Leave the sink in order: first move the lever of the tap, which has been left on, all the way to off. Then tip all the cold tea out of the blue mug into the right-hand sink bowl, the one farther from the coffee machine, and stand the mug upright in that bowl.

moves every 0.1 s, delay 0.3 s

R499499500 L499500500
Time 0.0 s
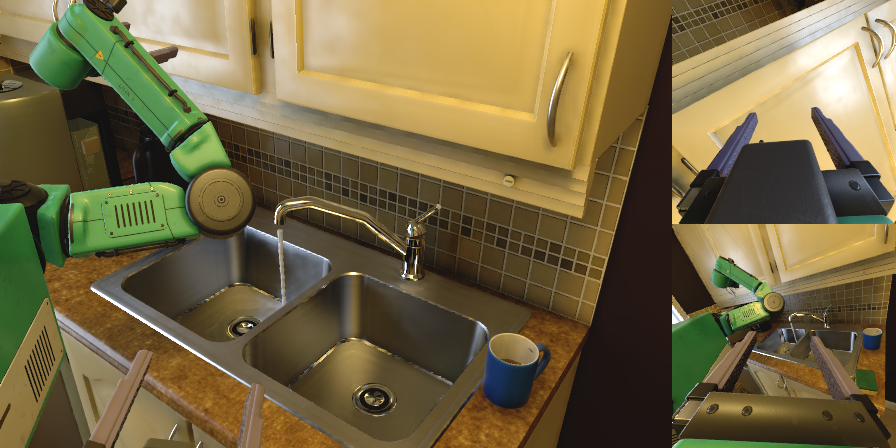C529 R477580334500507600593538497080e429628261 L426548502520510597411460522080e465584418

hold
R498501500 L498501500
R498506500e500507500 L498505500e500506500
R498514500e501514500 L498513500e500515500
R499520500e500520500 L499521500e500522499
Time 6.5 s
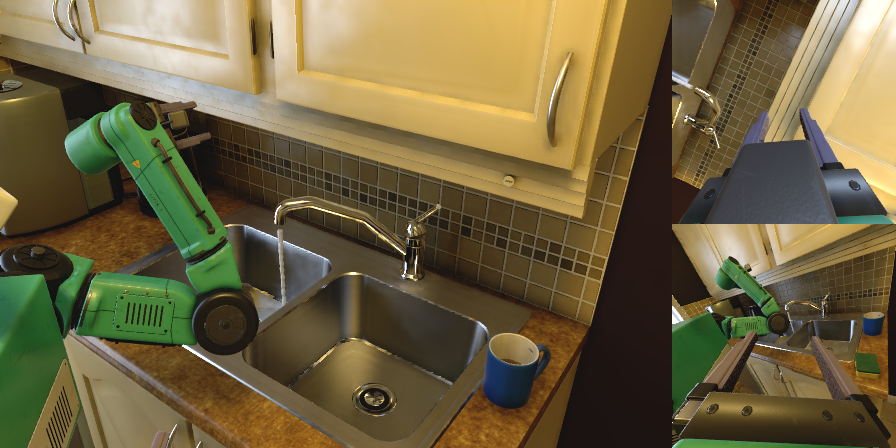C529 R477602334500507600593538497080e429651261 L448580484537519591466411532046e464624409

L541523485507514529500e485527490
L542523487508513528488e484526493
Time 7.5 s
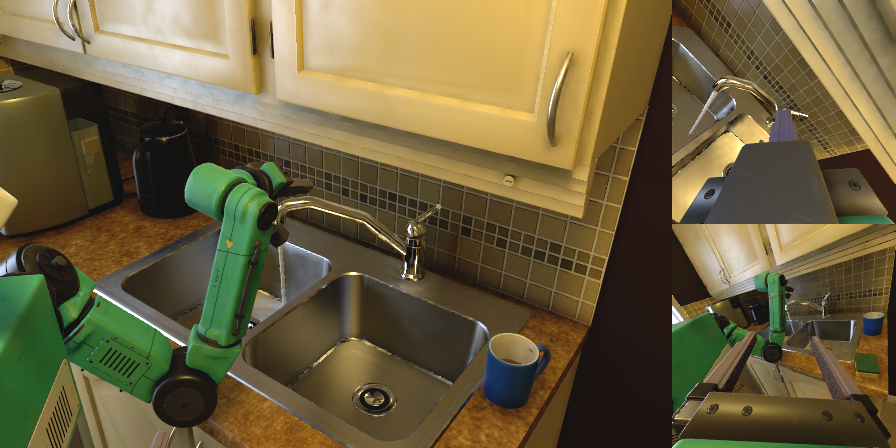C529 R477602334500507600593538497080e429651261 L495605472548535580569429489000e449650403

L545519522514513515500
L543517526514512512500
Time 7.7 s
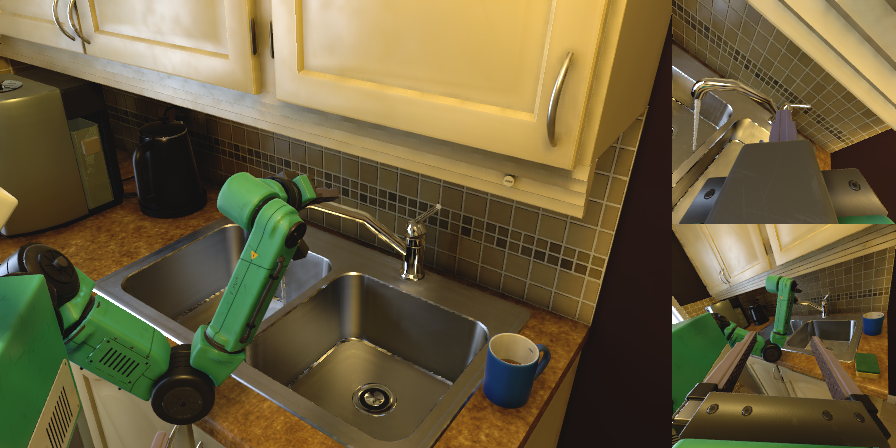C529 R477602334500507600593538497080e429651261 L506609474550535580579443476000e448652406

L541514530512511509500
L540510532510510506500
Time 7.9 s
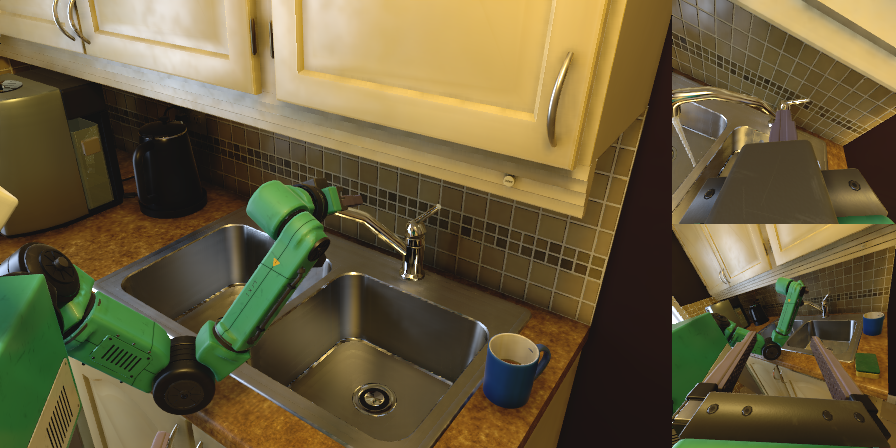C529 R477602334500507600593538497080e429651261 L516614478552533578583457463000e446652411

L536508534508509504500
L532508535505508502500
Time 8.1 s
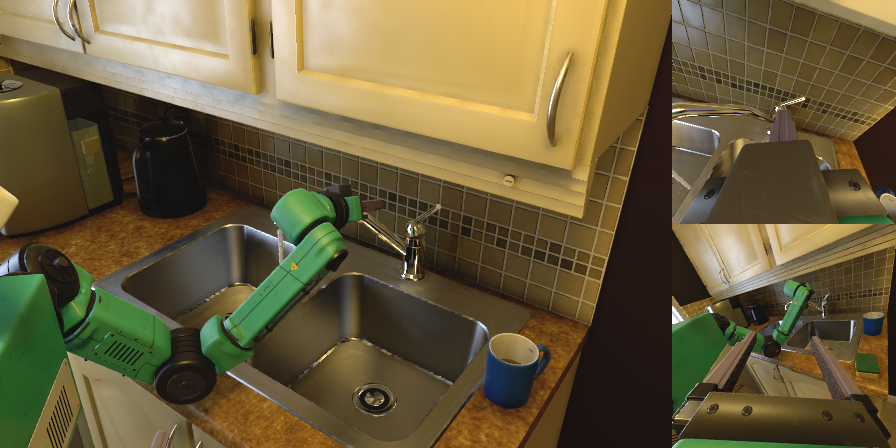C529 R477602334500507600593538497080e429651261 L526618484556530577582469452000e446652415

L528507534503508500500
L525507531501507499500
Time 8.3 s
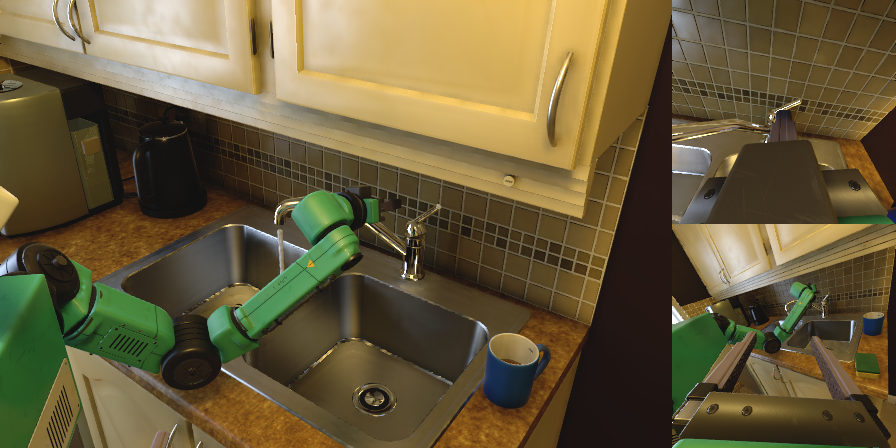C529 R477602334500507600593538497080e429651261 L535621491560528575580477445000e446649420

L522508525500505499500
L520509517500503499500
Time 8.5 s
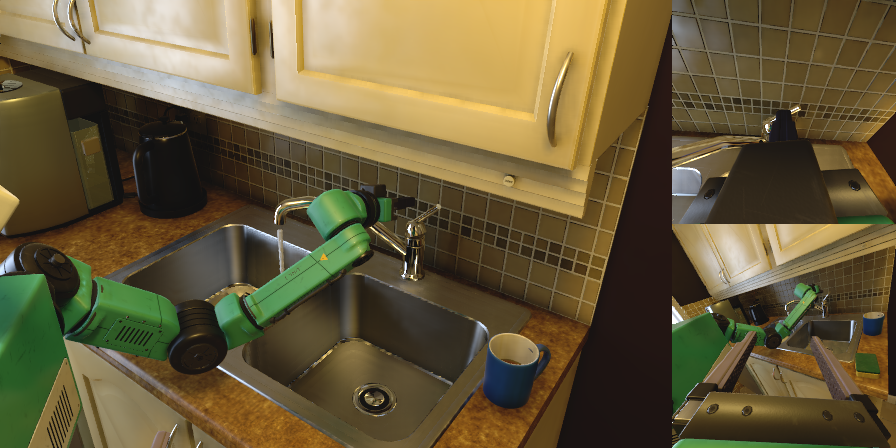C529 R477602334500507600593538497080e429651261 L542623498563527573577480440000e448645425

L517509506500502498500
L514509497
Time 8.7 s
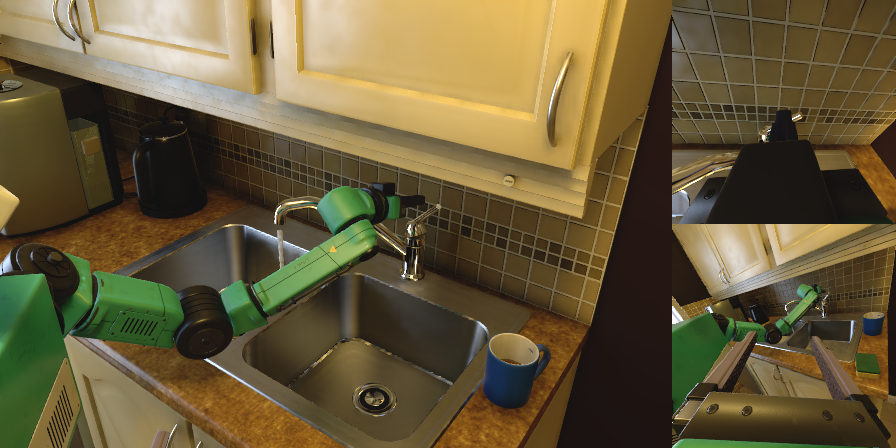C529 R477602334500507600593538497080e429651261 L547626504566527570575481436000e450641428

L512511490500501499500
L512512489
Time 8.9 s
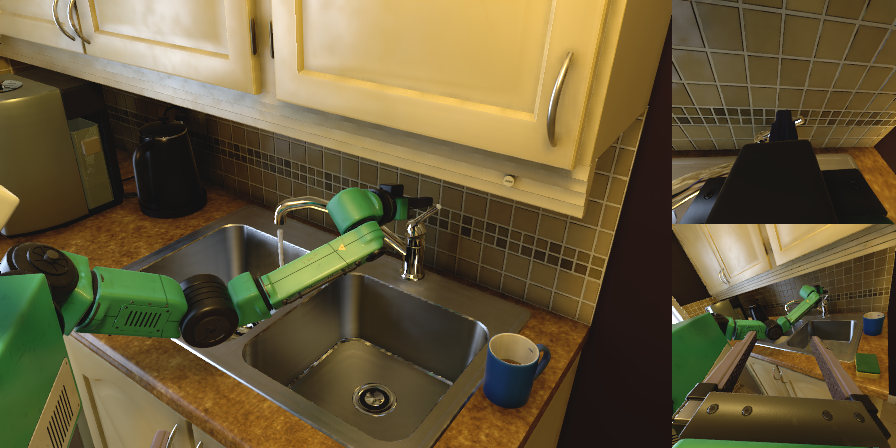C529 R477602334500507600593538497080e429651261 L552629507568527569574481435000e452637430

L511512490
R500500500 L508512491
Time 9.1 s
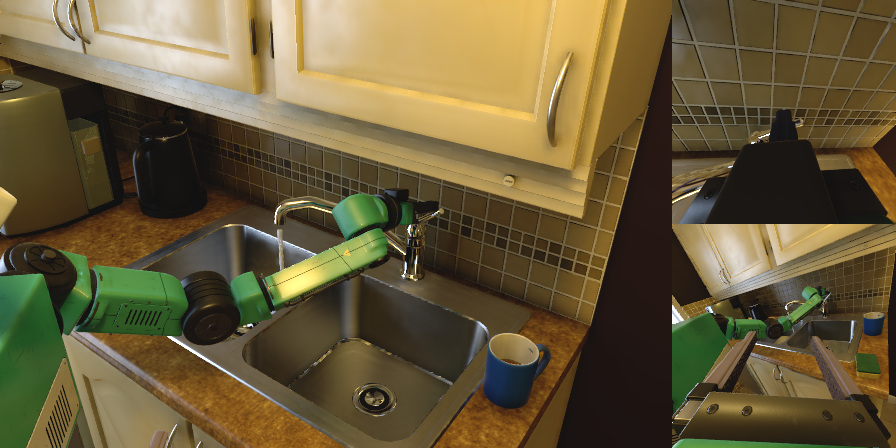C529 R476602334500507600593537497080e429651261 L554631506568526568573480435000e453635429

L505510493
L503507495
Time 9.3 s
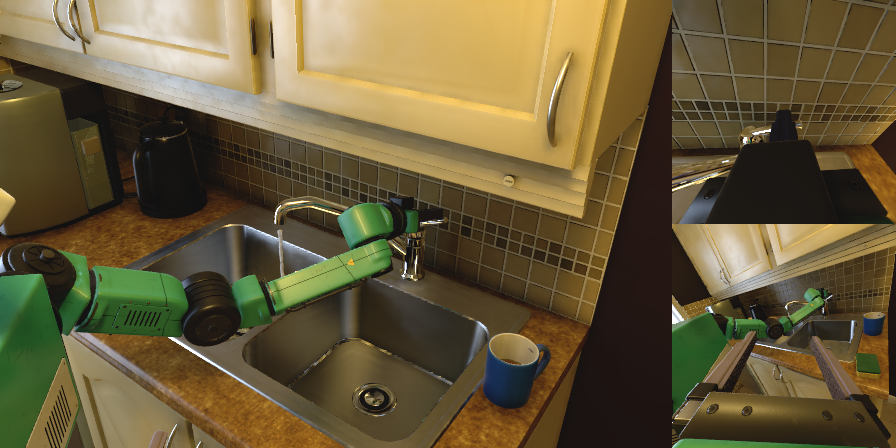C529 R476602334500507600593537497080e429651261 L557634504568526568573480434000e454635428

L502507495
L502508495
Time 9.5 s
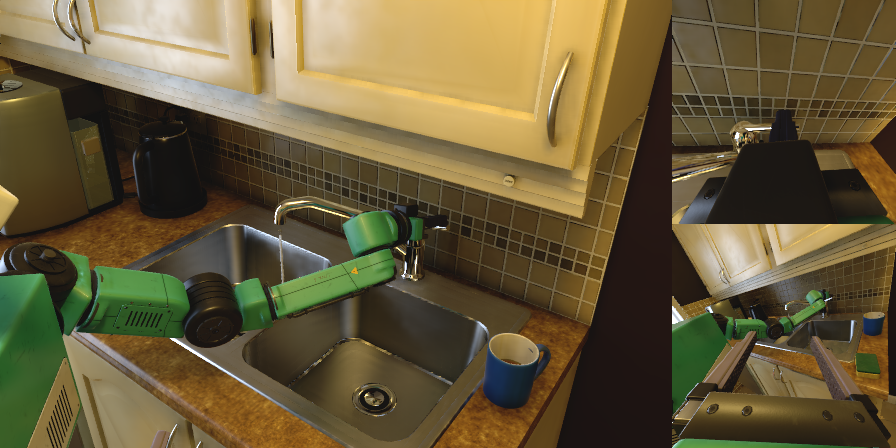C529 R477603334500507600593538497080e429651261 L558636502568526568573480434000e454635427

hold
hold
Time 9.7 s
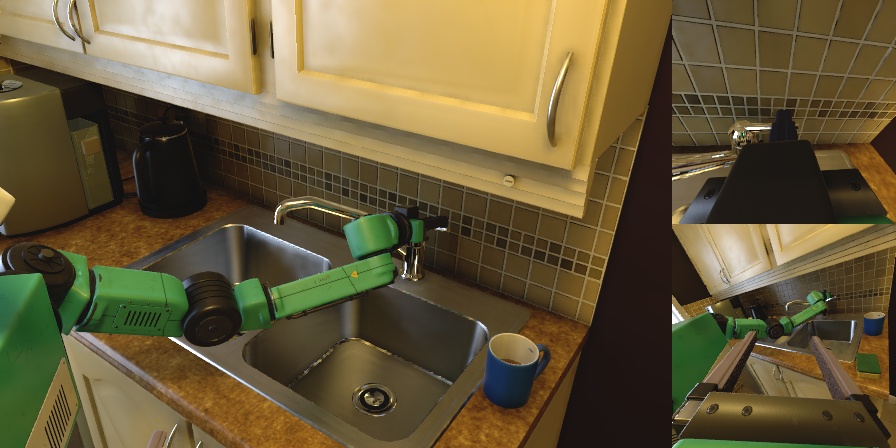C529 R476602334500507600593537497080e429651261 L558636502569524569573480434000e455634427

L501505494
L499501492499502501512
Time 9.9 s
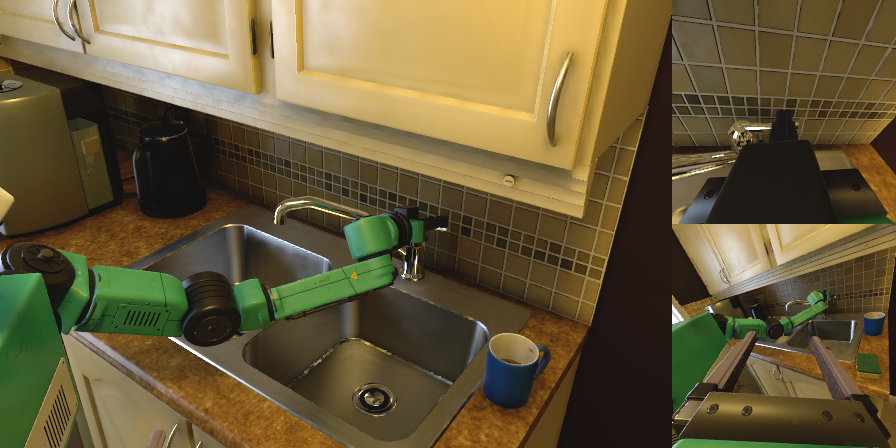C529 R476602334500507600593537497080e429651261 L558636502569524569573480434000e455634427

L499494486500505500500
L500488477502509499531
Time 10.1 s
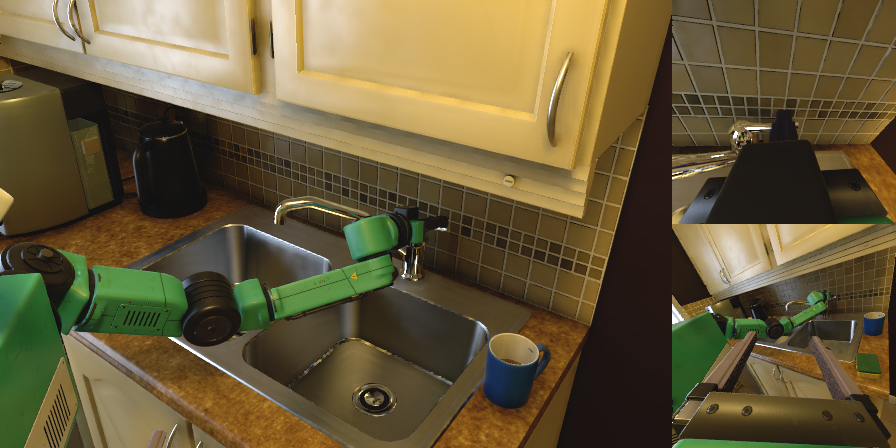C529 R476602334500507600593537497080e429651261 L558636502569524569573480434000e455634427

L505486464504515499500
L509486457505520499507
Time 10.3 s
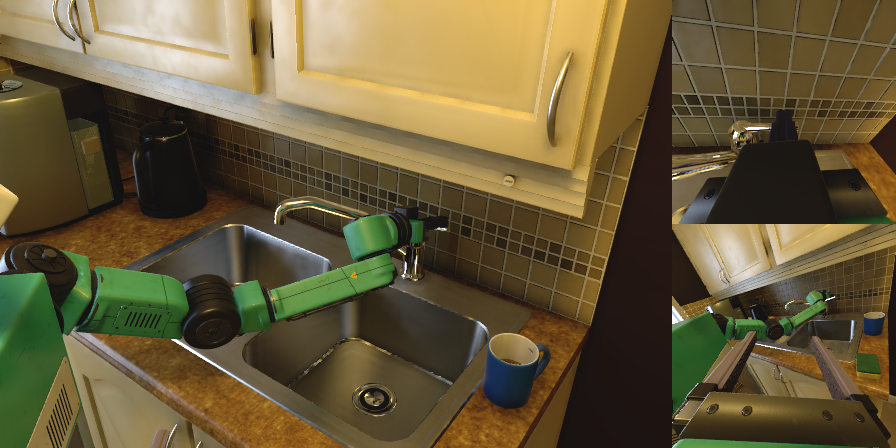C529 R477603335500507600593538497080e429651261 L558636502570524568572480433000e454635427

L515494452505524501500e486510510
L519503448504525503500e488504514
